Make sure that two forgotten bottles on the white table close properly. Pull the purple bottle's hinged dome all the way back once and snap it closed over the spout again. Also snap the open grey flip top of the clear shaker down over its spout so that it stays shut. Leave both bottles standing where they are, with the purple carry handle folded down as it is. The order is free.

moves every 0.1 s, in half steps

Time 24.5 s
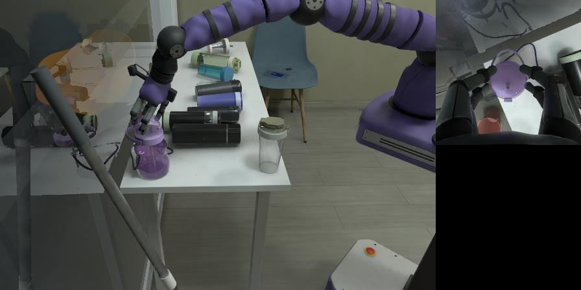C534 R446618459463592513534500594037t519474645i518527646m482538647r482459647e549544465

hold
R501500504
R501502504
Rt500506499i500487496m500480496r500522496
R499500502t500502500i500492498m500485498r500517498
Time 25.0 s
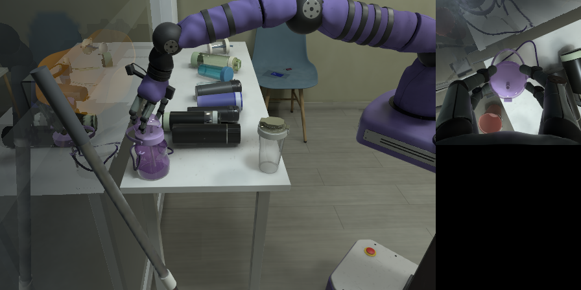C534 R445618459466593512534501594037t519474645i518527646m482538647r482459647e548547465

R500500500501500498500t500500501i500496499m500489499r500513499
Rt499498501i500499500m500492499r500510499
Rt500497501i500500499m500493499r500509499
Rt500497500i500501500m500495499r500508499
Rt500497500i500502500r500507499
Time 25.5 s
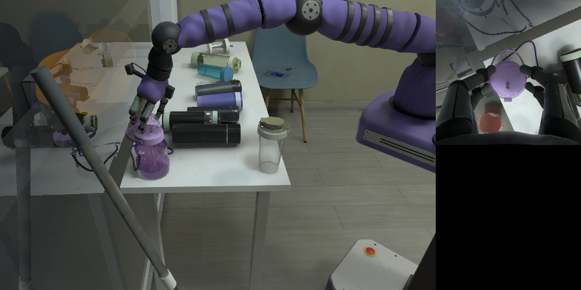C534 R445617460466593512534500594040t519471646i518527645m482539647r482458647e548547465

Rm500496499
Rt500496501i500503501m500497500r500504500
hold
Rt500496501r500503500
Rt500496501i500503501m500495500
Rt500497500
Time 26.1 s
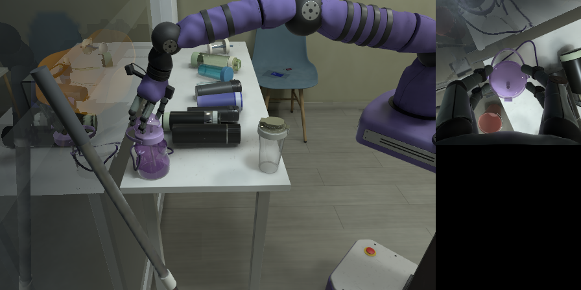C534 R445618460466593512534500594048t519466647i518530646m482540647r482458647e548548465

Rm500497500r500502500
hold
Rt500498500
hold
R502498494
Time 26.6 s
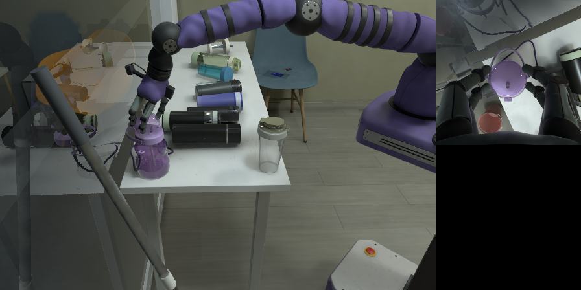C534 R446618460467593512534500594053t519463647i518532647m482539647r482458647e548548465

Rt500498500m500499500r500502500
Ri500501500
Rm500498500
R500496500501500503500
R497492501503500505500
